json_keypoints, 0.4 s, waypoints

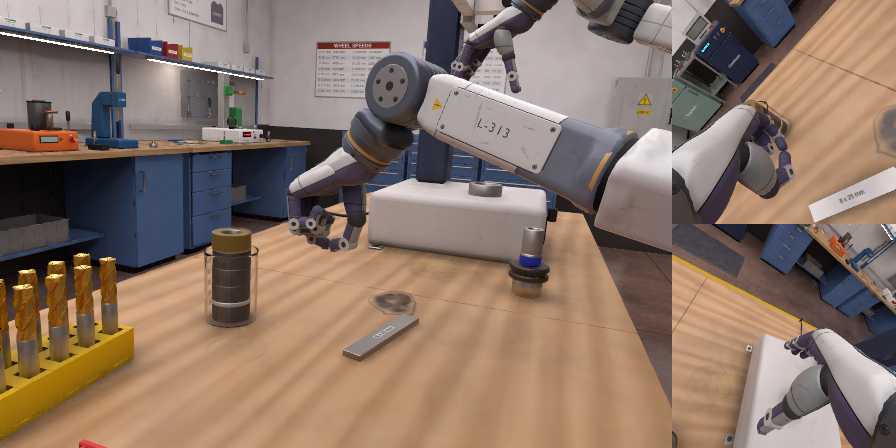R 520 65 341, 0 0 -100, 100 0 0, 96, tips 15 -12 123, 21 106 124, 4 106 125, -13 107 122, -28 104 102. L 510 501 105, 0 0 -100, -100 -8 0, 0, tips 18 -38 107, 19 -54 108, 6 -43 74, -10 -40 66, -22 -39 60. Base. Camera 118 974 268, 61 -76 -20, -77 -63 5
{"right": {"points": [520.4, 64.5, 460.5, 462.4, 64.6, 340.5, 578.4, 64.5, 340.5], "thumb": [14.9, -12.0, 123.1], "index": [21.1, 105.6, 124.2], "middle": [3.9, 106.3, 125.3], "ring": [-12.5, 106.7, 121.6], "little": [-28.1, 104.4, 102.2]}, "left": {"points": [509.7, 500.5, 224.9, 500.0, 500.0, 104.9, 520.0, 501.5, 105.0], "thumb": [17.6, -38.1, 106.8], "index": [19.0, -54.3, 108.0], "middle": [6.3, -43.2, 74.2], "ring": [-9.8, -40.1, 66.0], "little": [-21.7, -38.8, 59.5]}, "base": [0.0, 0.0, 0.000]}

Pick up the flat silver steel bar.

{"right": {"points": [521.1, 64.6, 460.1, 463.0, 64.6, 340.2, 579.0, 64.6, 340.1]}, "left": {"points": [443.9, 461.4, 140.8, 423.1, 460.1, 20.8, 465.1, 463.0, 20.9], "thumb": [16.2, -20.7, 107.0], "index": [16.0, -73.5, 107.3], "middle": [6.3, -43.2, 74.4], "ring": [-9.8, -40.1, 66.2], "little": [-21.5, -38.8, 59.6]}}
